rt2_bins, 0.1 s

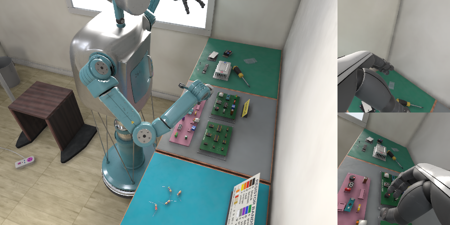R 439 18 164, -18 19 -96, 41 91 11, 33, tips 15 23 124, 24 71 125, 6 71 125. L 263 478 398, 73 -38 -57, -49 -87 -5, 96, tips 15 12 123, 21 -106 124, 4 -106 125. Base. Camera 594 -904 1020, -23 66 -72, 94 33 0

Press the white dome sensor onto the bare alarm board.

0 125 130 116 123 120 145 164 128 128 128 128 128 128 128 128 128 128 128 128 128 128 128 0 128 128 128 128 128 128 128 128 128 128 128 128
